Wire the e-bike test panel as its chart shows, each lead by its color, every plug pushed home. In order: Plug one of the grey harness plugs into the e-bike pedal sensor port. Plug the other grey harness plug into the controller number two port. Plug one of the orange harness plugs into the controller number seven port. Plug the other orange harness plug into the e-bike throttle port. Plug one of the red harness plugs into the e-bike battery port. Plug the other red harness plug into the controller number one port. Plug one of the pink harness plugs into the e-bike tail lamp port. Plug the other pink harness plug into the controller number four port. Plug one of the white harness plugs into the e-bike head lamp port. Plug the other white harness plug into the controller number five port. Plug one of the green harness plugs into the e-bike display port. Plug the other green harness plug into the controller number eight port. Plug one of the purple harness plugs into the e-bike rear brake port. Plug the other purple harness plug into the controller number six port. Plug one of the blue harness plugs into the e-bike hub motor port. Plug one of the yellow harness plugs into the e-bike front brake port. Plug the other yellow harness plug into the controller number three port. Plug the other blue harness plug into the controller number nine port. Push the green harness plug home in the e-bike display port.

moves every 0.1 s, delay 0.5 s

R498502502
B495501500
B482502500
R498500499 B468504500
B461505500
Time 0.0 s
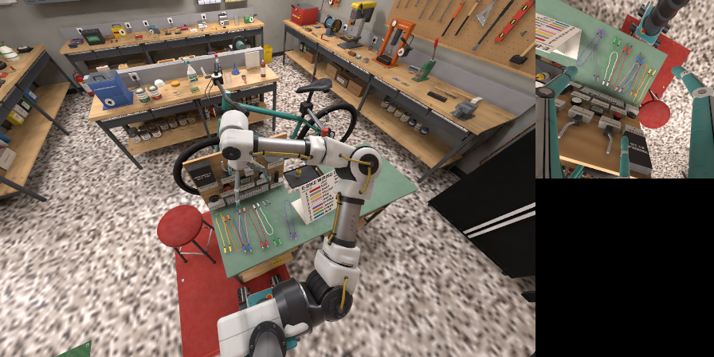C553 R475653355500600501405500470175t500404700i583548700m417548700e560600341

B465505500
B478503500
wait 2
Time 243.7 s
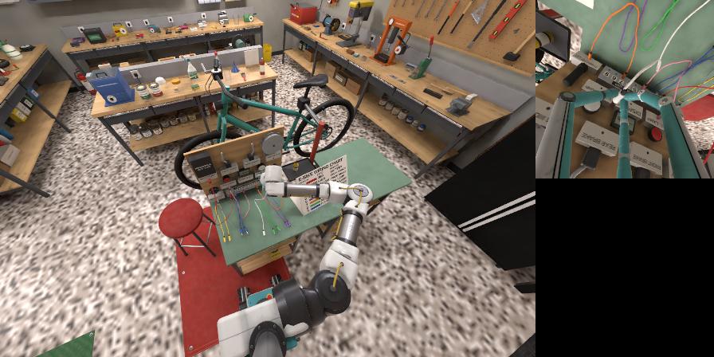C553 R494730411481588544409500459005t500481698i503502700m495501700e590666347

R483517532
R486511528t500514496i479488489m523488489
R489508524t500511497i482490491m519490491
R493505516
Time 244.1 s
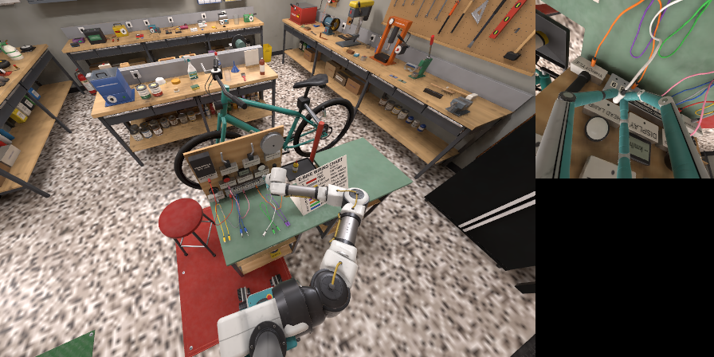C553 R494747424480587545409500459005t500481698i503502700m495501700e583672350

hold
R498502503501500500500
hold
hold
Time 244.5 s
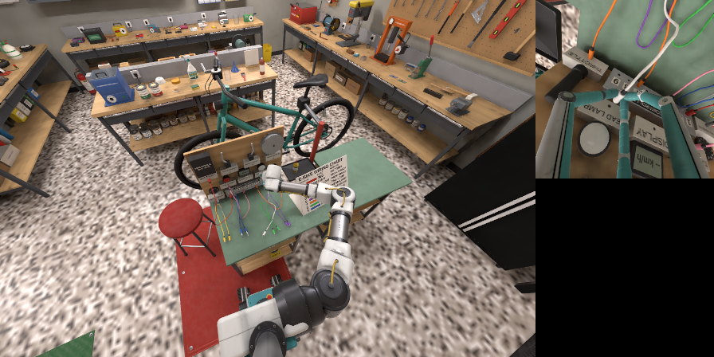C553 R489752435480587545409500459005t500481698i503502700m495501700e575675354

hold
R498503506499498500500t500515496i479488489m523488489
R498503509499496500500t500515495i478487488m524488488
R497503511t500516495
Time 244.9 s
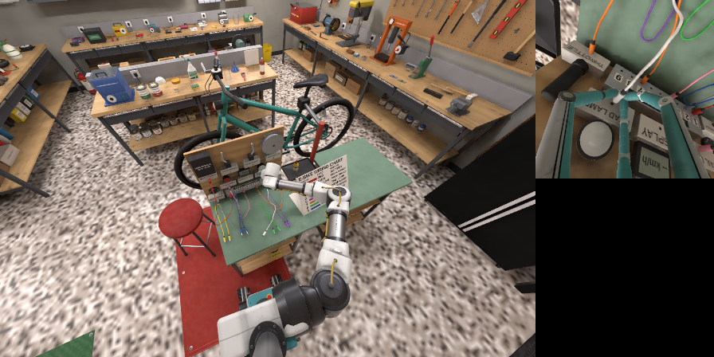C553 R488752437480587546409500459005t500481698i503502700m495501700e573675354

R496502510
R496502509
R496501508
R495501509t500517494i476486487m525487487
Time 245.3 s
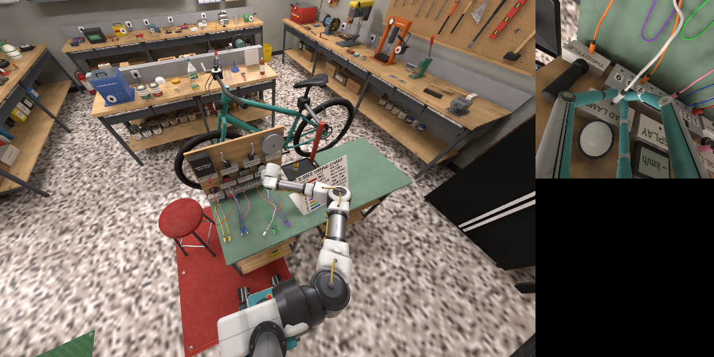C553 R488753438479587545409500458005t500481698i503502700m495501700e573675354

R495500509t500519493i473485485m528485485
Rt500521493i470483483m530483483
Rt500522492i468482481m531482482
R497501505500499500500
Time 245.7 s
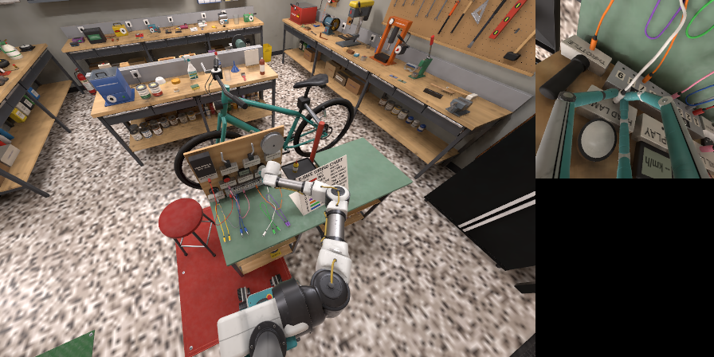C553 R488753440478587544410500456005t500481698i503502700m496501700e571675355

R497502504
Ri468482482
hold
hold
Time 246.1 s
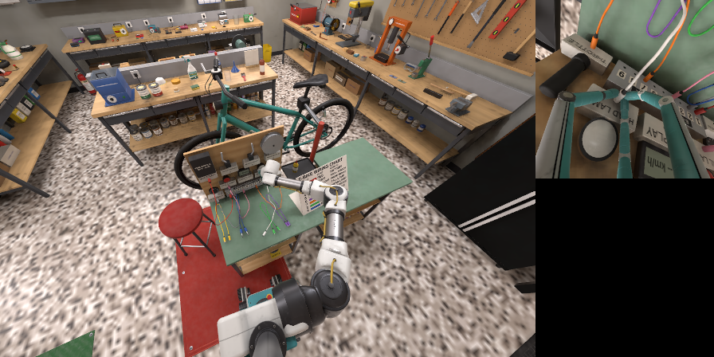C553 R487753441478587544410500456004t500482698i504502700m497502699e570675356

Rt500526491i464479478m535480479
R496502504t500527490i463479477m536479477
R495501505i462479477m537479477
R494501507
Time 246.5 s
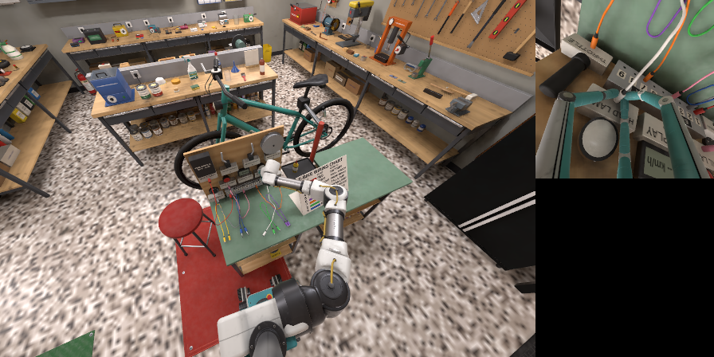C553 R487753441478587544411500455004t500482697i504502700m497502699e570675356

R494500509
R493500511
R492500512
R492500513
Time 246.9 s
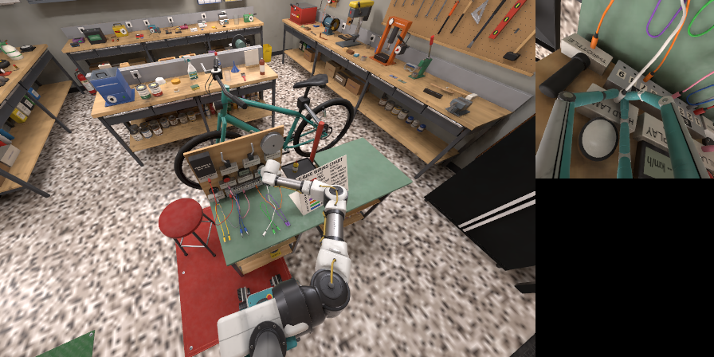C553 R487753441478587544411500455004t500482697i503502700m497501699e569675356

hold
Ri461479476
hold
hold
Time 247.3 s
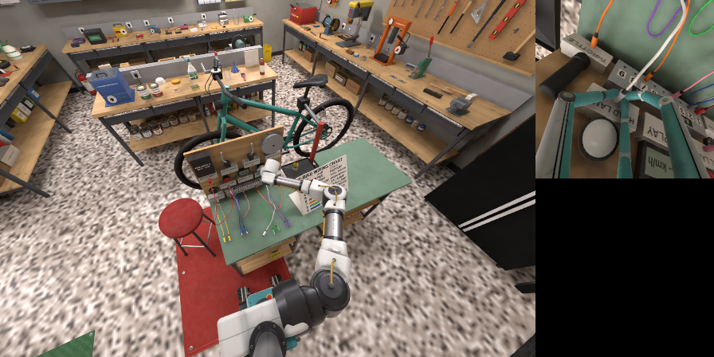C553 R486753443478587544410500456004t500483697i504502700m498502699e567675357

R495501506m534479478e515492497
R496501504
hold
R496501504
hold
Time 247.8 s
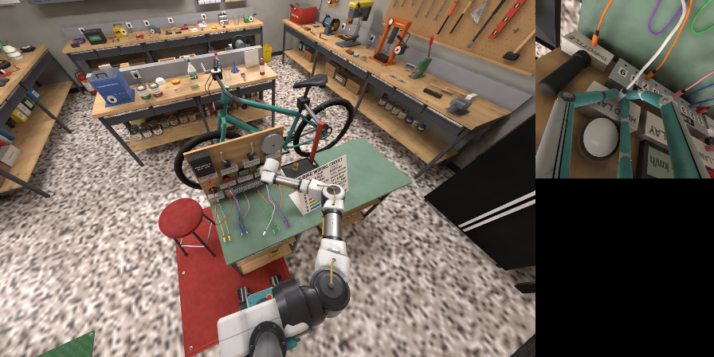C553 R486753444478587543410500456004t500482697i505501700m499502699e567675357

hold
Rt500489500i501502499m496502500
hold
Rt500489500
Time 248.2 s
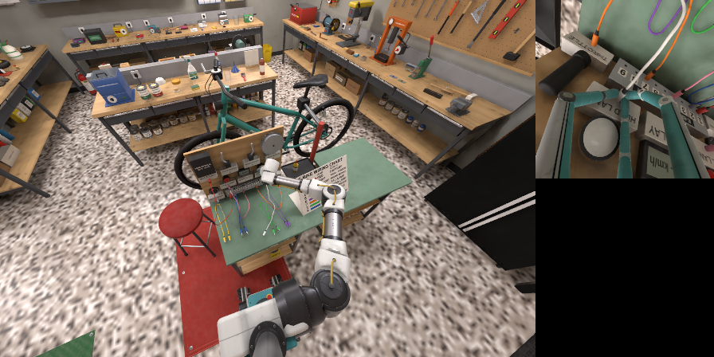C553 R486753443478587544410500456004t500482697i505501700m498501699e567675357

Rt500496500m492504502
R497502503t500502500m487505503
Rt500505500m483505504
Rm481505505
Rm480504505
Ri498499500
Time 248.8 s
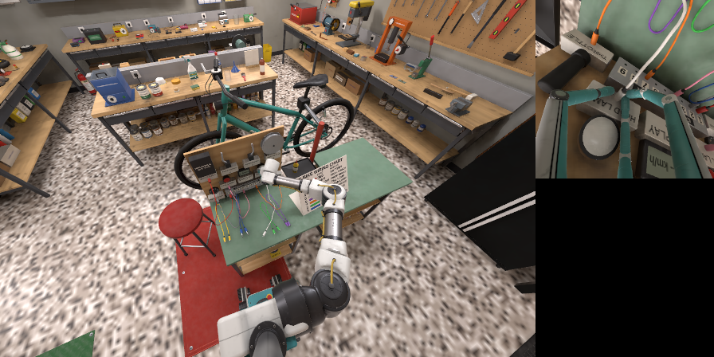C553 R486753443478587544411500455014t500471697i509503700m499502698e568675356

Rm481503504
Rm482502503
hold
hold
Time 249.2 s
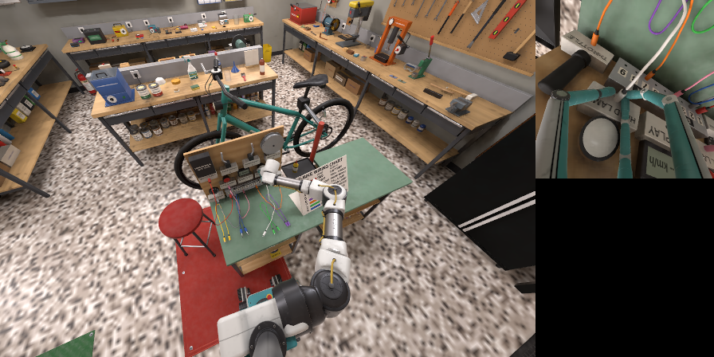C553 R486753443477587544411500455013t500475697i507504699m495504700e568675356

R497495501m490502502
R498489495
R503482484
R510480471499499499500
R518482458497490495500t500499501m498500500
R521485449494479491500t500498502
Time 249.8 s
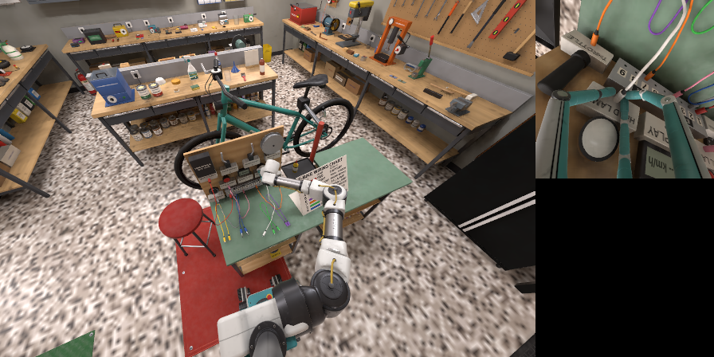C553 R486752442477587544411500455013t500475697i506503700m492503700e569675356

R522491442492467487500t500497502
R520497437490458485500e543473479
R516507433488452486500
R510516432487448488500t500499500
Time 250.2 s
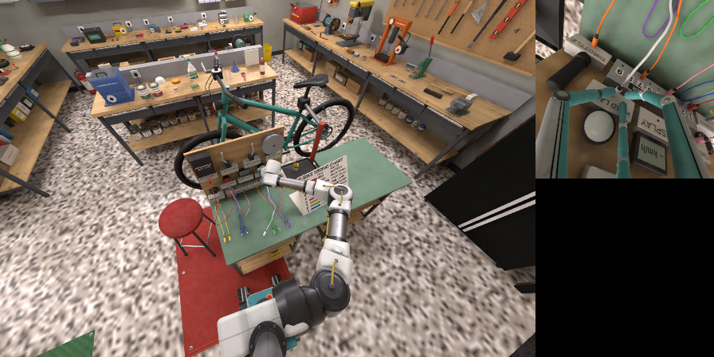C553 R491745431477588542414502450019t500474698i506503700m484505702e577671353

R502528433487446492500
R497535434488446496500
R494540435488446500500e510505493
R493541436488447503500
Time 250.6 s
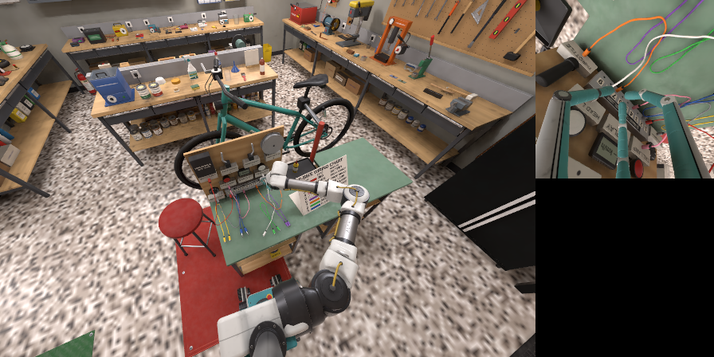C553 R497744411477594525441507420021t500472699i506503700m484504702e588664349

R492542439488449507500
R493542442489452509500
R494541448490456512500
R494538455491461512500
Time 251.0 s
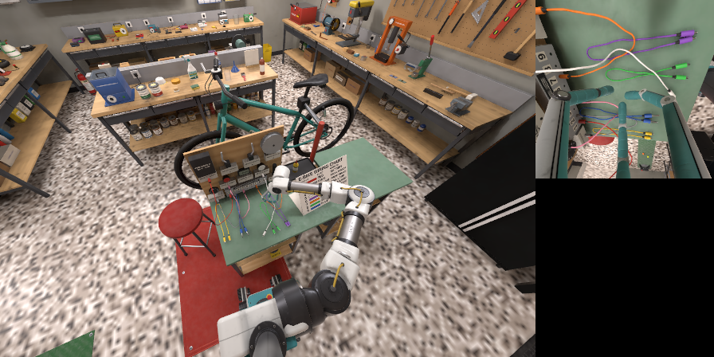C553 R497754386477597497500497400022t500471699i506503700m484504702e589665348

R496531466493470511500
R496523477495479508500
R498514488497488505500e508502495
hold
